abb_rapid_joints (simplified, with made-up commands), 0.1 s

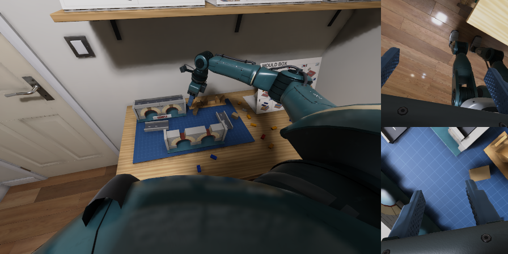R joints 71 47 -73 78 81 -77 -16, 572 -277 990, 17 17 -97, 71 -71 -1, 53. L joints 147 75 -121 130 -64 101 -127, 299 301 1193, 0 0 -100, 0 -100 0, 110. Torso joints 486. Base. Head -26 50. Camera 98 -34 1409, 57 -29 -77, -44 -90 0
T_ROB_R: MoveAbsJ [71.5,46.8,-73.2,77.7,81.3,-77.1,-16.4], v10, fine, tool0;
T_ROB_R: g_MoveTo 52.7;
T_ROB_L: MoveAbsJ [147.2,75.4,-120.7,129.8,-63.8,101.0,-126.8], v10, fine, tool0;
T_ROB_L: g_MoveTo 110.0;
Set_torso [485.9];
Set_base [0.0,0.0,0.0];
Set_head [-26.4,50.2];

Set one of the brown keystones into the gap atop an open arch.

T_ROB_R: MoveAbsJ [70.6,45.2,-72.8,70.2,81.8,-75.7,-22.7], v300, fine, tool0;
Set_base [0.1,0.0,0.0];
Set_head [-26.4,50.1];
